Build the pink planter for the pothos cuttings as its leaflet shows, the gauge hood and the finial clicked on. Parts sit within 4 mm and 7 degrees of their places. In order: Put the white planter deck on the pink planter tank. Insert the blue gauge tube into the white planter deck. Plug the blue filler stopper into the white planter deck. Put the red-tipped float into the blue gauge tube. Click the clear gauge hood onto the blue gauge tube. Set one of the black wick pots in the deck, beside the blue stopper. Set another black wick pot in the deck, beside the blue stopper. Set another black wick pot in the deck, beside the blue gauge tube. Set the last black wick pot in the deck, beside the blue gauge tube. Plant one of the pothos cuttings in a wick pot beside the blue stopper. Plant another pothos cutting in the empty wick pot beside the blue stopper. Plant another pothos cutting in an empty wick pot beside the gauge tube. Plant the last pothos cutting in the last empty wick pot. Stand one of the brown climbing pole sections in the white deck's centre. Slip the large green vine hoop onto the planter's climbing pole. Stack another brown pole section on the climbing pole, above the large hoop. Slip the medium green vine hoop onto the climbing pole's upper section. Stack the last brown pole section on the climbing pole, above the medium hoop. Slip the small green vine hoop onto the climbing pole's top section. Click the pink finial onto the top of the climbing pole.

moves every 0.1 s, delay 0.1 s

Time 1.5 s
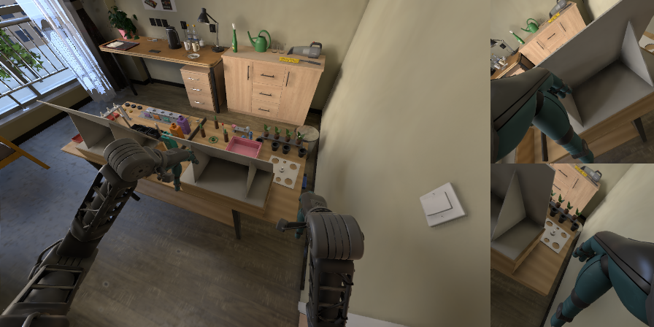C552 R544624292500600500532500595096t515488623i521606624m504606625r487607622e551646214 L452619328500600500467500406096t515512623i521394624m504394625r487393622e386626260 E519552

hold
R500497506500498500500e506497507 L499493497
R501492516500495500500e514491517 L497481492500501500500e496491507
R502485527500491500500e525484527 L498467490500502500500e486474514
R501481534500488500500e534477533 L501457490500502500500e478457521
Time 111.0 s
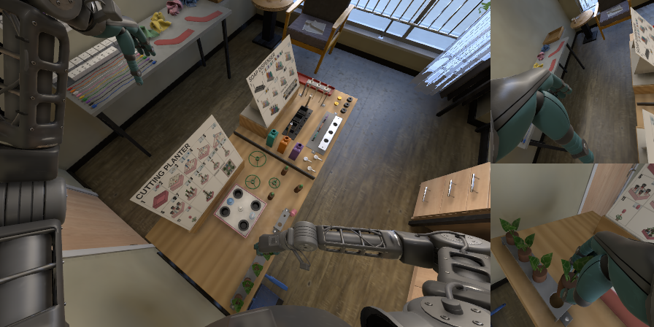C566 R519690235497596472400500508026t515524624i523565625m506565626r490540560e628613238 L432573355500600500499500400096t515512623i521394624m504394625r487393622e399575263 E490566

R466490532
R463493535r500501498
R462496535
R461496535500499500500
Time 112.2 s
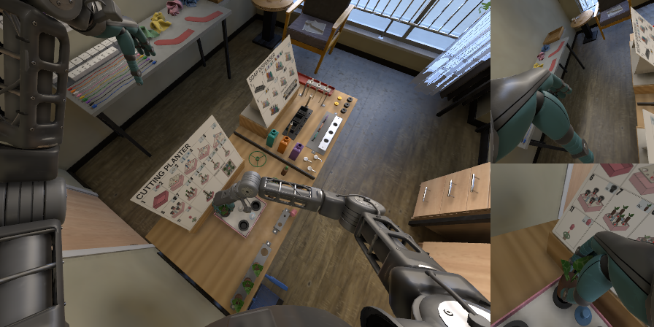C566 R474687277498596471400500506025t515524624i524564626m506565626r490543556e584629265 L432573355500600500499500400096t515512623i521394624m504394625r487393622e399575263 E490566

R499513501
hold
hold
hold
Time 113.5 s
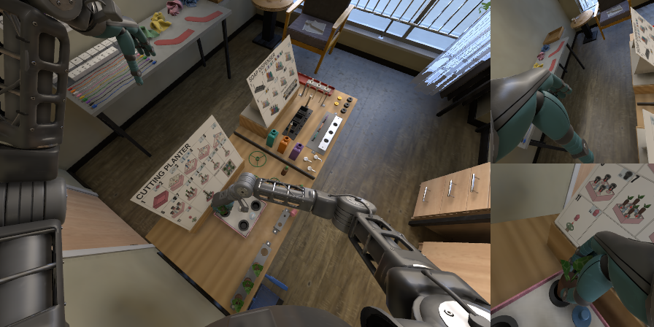C566 R473694277501597475400501500025t515524624i524564626m506565625r490543556e580630264 L432573355500600500499500400096t515512623i521394624m504394625r487393622e399576263 E490566

R500516500
R500512500
R501508500
R500505500
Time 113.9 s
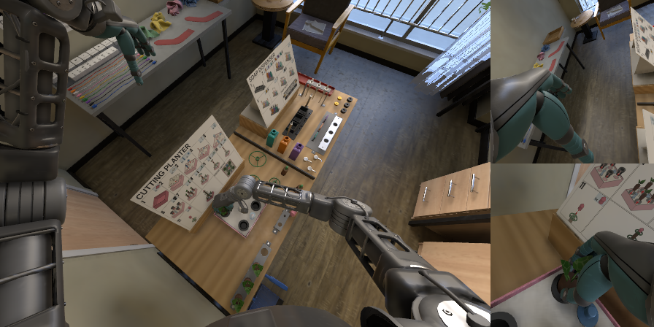C566 R473702277501597475400501500025t515524624i524564626m506565625r490543556e579632263 L432573355500600500499500400096t515512623i521394624m504394625r487393622e399575263 E490566

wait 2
R500500500
hold
Rt501513497i499493498m500493498
Rt500504499i500498499m500498499
R500499500t500499500i500501500m500501500
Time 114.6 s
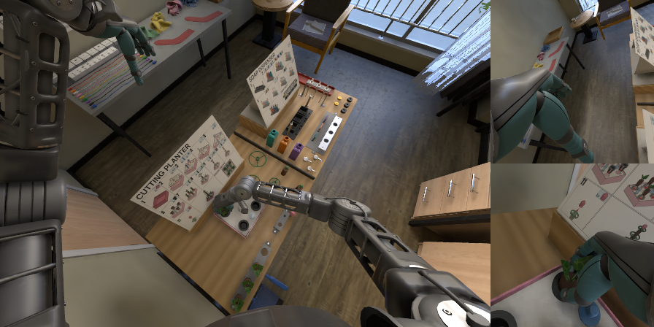C566 R473703277501597475400501500026t515524624i524564626m506565626r490543556e578632263 L432573355500600500499500400096t515512623i521394624m504394625r487393622e399575263 E490566

Rt500497500i500503500m500503500
Rt500496500i500505500m500505500
R500499500t500484500i500519500m500518500r500498504
Rt500475500i500528500m500526500r500499505
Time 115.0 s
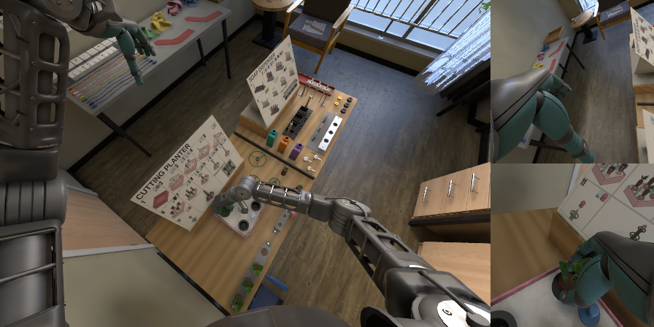C566 R473702277501597475400501500042t515517625i524573626m506574626r490543557e578632263 L432573355500600500499500400096t515512623i521394624m504394625r487393622e399575263 E490566

Rt500481500m500522500r500499505
Rm500512499r500499506
hold
R500498500r500499504
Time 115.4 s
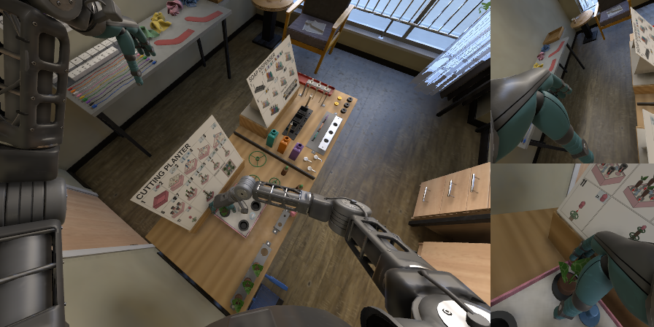C566 R473702277501597475400501500083t515498625i524595626m507596625r490541564e578632263 L432573355500600500499500400096t515512623i521394624m504394625r487393622e399575263 E490566

R500490502
R500479505
R500468509
R500460511e506487515
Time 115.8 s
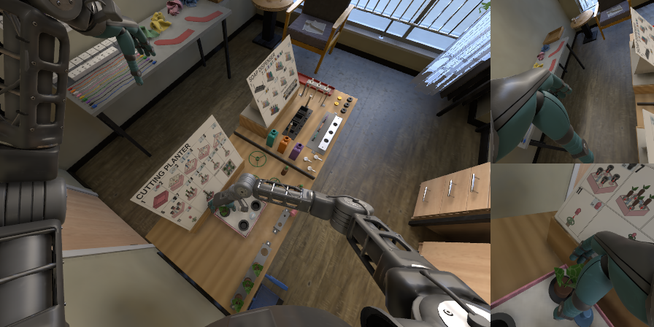C566 R473694279501597476400501500083t515497625i524595626m507596625r490540566e580630265 L432573355500600500499500400096t515512623i521394624m504394625r487393622e399575263 E490566

R500460511
R501466508
R505477497
R511488486
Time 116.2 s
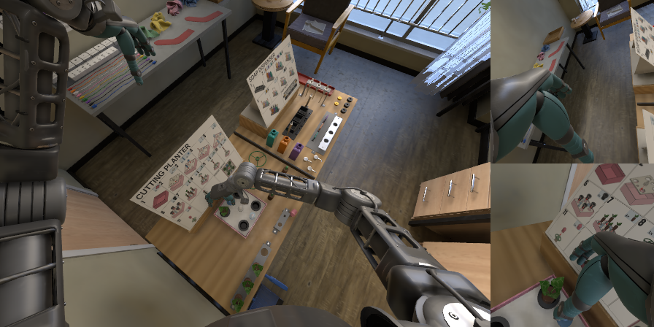C566 R473680282501597476400501500083t515497625i524595626m507596625r490540566e582626269 L432573355500600500499500400096t515512623i521394624m504394625r487393622e399575263 E490566

R519497474499501500500
R524502465
R528505459499501500500
R530506456498502500500
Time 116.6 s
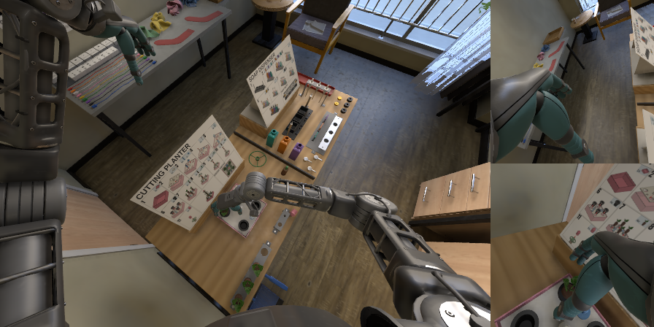C566 R484679267501597475400501502083t515497625i524595626m507596625r490540566e596626263 L432573355500600500499500400096t515512623i521394624m504394625r487393622e399575263 E490566

R530506455
R530506455499501500500
R530506456499502501500
R530506456
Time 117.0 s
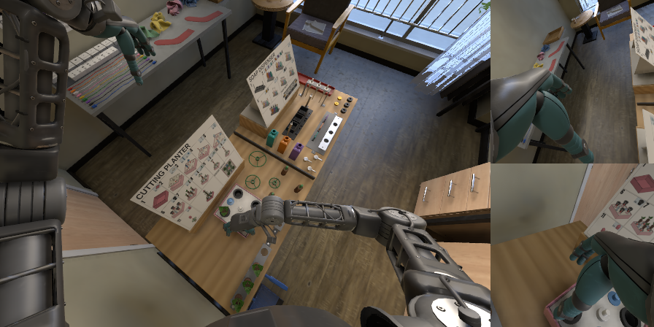C566 R497681248499596473400500505083t515497625i524595626m507596625r490540566e611624251 L432573355500600500499500400096t515512623i521394624m504394625r487393622e399575263 E490566

R530506455498501500500
R528507457498502500500
R524509463
R519511470
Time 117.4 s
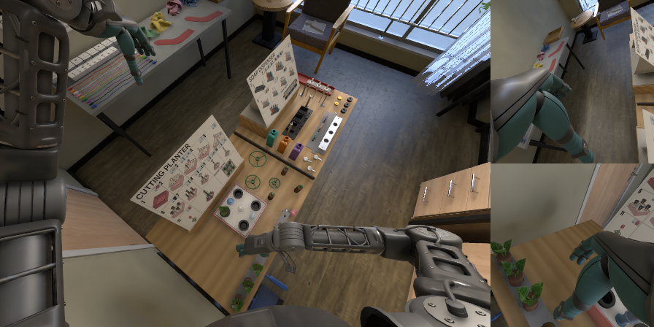C566 R508684231498596471400500507083t515497625i524595626m507596625r490540566e620620242 L432573355500600500499500400096t515512623i521394624m504394625r487393622e399575263 E490566

R511515482
R504517492
R500511498
hold
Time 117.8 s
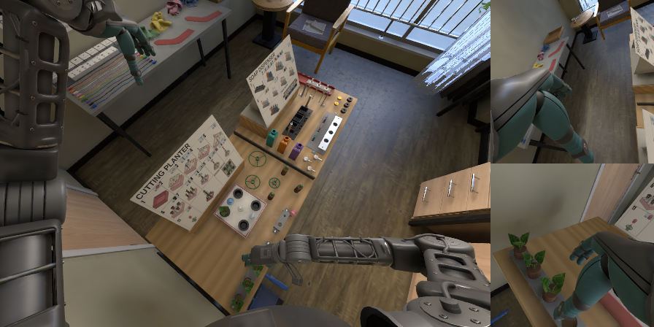C566 R512690224498596471400500507083t515497625i524595626m507596625r490540566e624619236 L432573355500600500499500400096t515512623i521394624m504394625r487393622e399575263 E490566

hold
R500500500
R500502499499501500500t500504500i500496500m500495500
R500510496
R500519493500501500500t500504500i500496500m500495500
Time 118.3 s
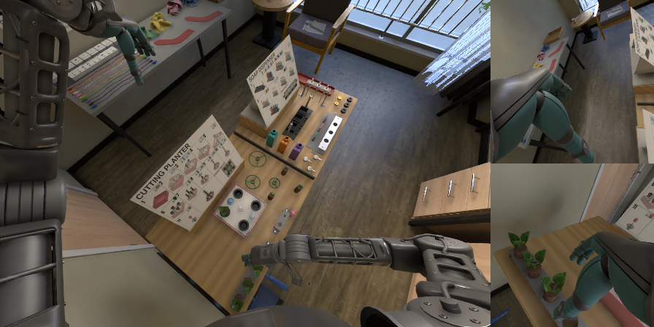C566 R512690224498596471400500508081t515499625i524594626m506595625r490540566e624619236 L432573355500600500499500400096t515512623i521394624m504394625r487393622e399575263 E490566

R499522492500501500500t500504500i500496500m500495500
R499521493t500504500i500496500m500495500
R500520494t500504500i500496500m500495500
R500518495t500504500i500496500m500495500
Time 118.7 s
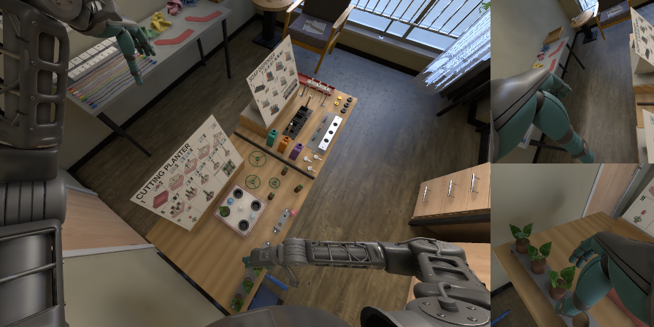C566 R512699221497596471400500509069t515504625i524589626m506588625r490540566e622622234 L432573355500600500499500400096t515512623i521394624m504394625r487393622e399575263 E490566

R500515496t500504500i500496500m500495500
R499513496t500504500i500496500m500495500
R499512496t500504500i500495500m500495500
R500510497t500504500i500495500m500495500
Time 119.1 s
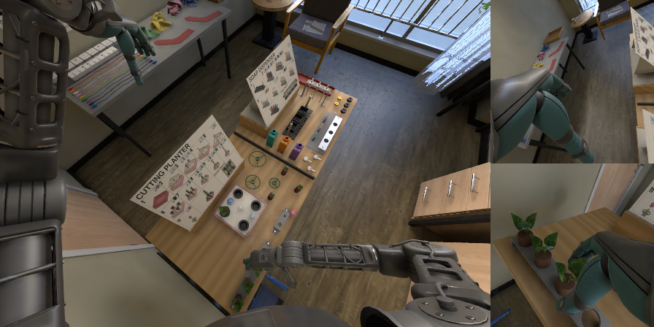C566 R511707218497596471400500509057t515509625i524583626m506581625r490540566e619625232 L432573355500600500499500400096t515512623i521394624m504394625r487393622e399575263 E490566

Rt500504500i500495500m500495500
R500501499t500504500i500495500m500495500
Rt500504500i500495500m500495500
Rt500504500i500494500m500495500
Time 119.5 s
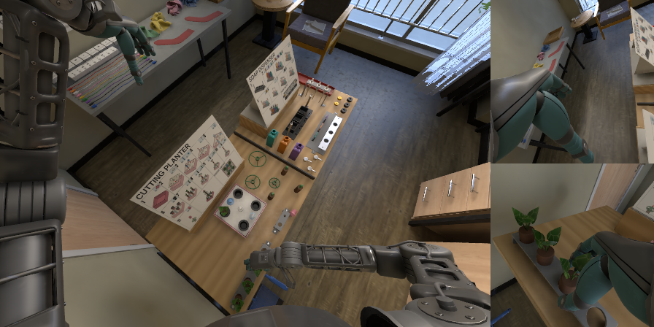C566 R511709218497596471400500509046t515514625i524576626m506574625r490540566e619625232 L432573355500600500499500400096t515512623i521394624m504394625r487393622e399575263 E490566

Rt500505500i500494500m500495500
Rt500505500i500494500m500495500
Rt500505500i500494500m500495500
Rt500505500i500494500m500495500
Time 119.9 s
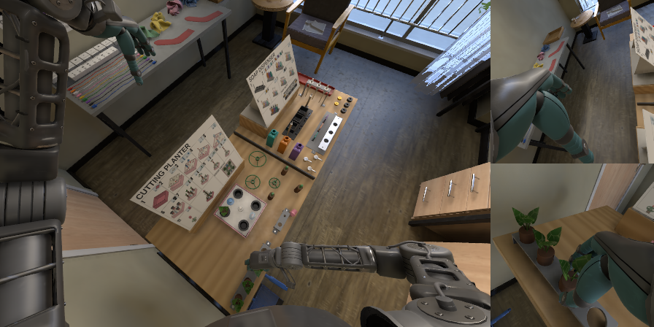C566 R511709218497596471400500509035t515519625i524570626m506569625r490540566e619625232 L432573355500600500499500400096t515512623i521394624m504394625r487393622e399575263 E490566

Rt500505500i500494500m500501500
Rt500503499i500498499m500498499
Rt501509498i499495498m500494498r500500498
R500499500t501511497i499494497m500492497r500500497
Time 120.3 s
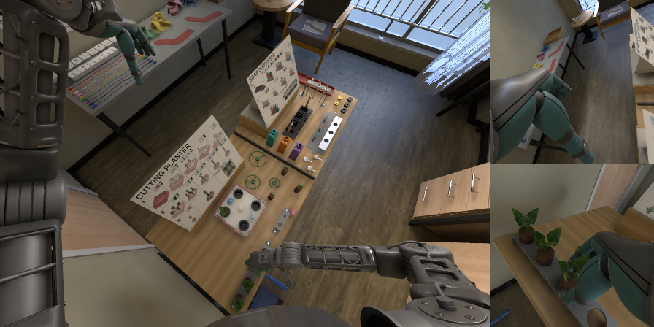C566 R511709218497596471400500509028t515523624i524566626m506568625r490540566e619626232 L432573355500600500499500400096t515512623i521394624m504394625r487393622e399575263 E490566

R500490500r500500497
R501480500t501511498i499493499r500500497
R501473501r500500497
R499471502r500500497
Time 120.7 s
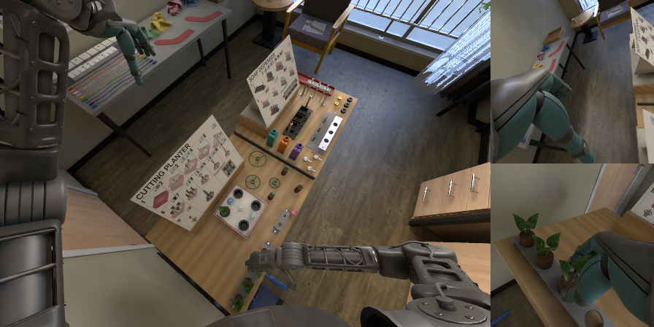C566 R511704218497596471400500509026t515524624i524565625m507566625r490540562e620624232 L432573355500600500499500400096t515512623i521394624m504394625r487393622e399575263 E490566

R497476509
R495483518r500501497
R492485529e496497521
R489484539
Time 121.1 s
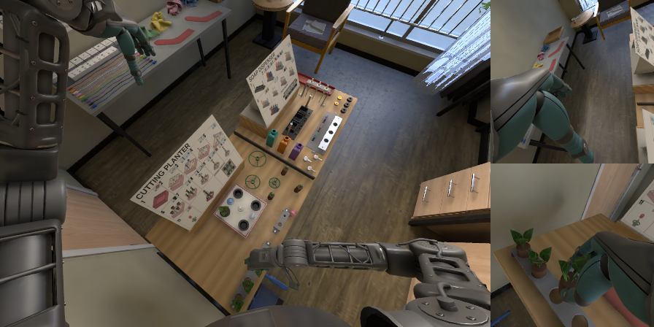C566 R510693223497596471400500509026t515524624i524565626m507566625r490541558e621621237 L432573355500600500499500400096t515512623i521394624m504394625r487393622e399575263 E490566

R487484545r500501498
R487485547
R487486548
R486486548
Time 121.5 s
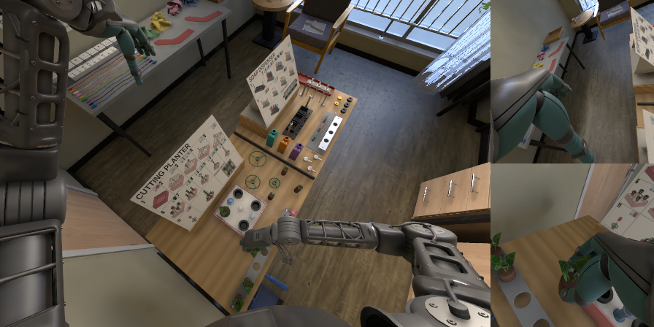C566 R505687243498596471400500509026t515524624i524565626m507566625r490542556e617621248 L432573355500600500499500400096t515512623i521394624m504394625r487393622e399575263 E490566

R486486548
R487485548500499500500
R487485548
R487486548t501512497m499493498r500501500
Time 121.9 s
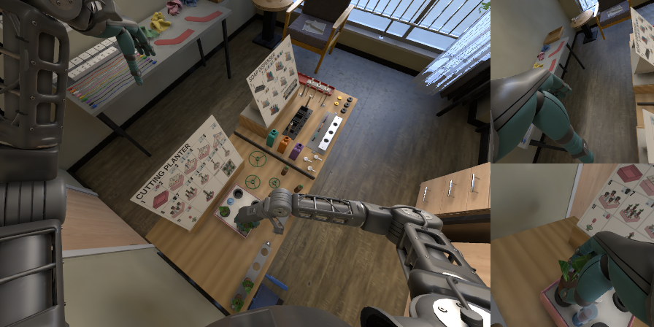C566 R499681264498596470400500508026t515524624i524565626m507566625r490542556e609620259 L432573355500600500499500400096t515512623i521394624m504394625r487393622e399575263 E490566

R487487548t501513497i499493498
R487487548t501515497i498492498m500492498
R487490547t501517496i498491497
R487496544m500492497
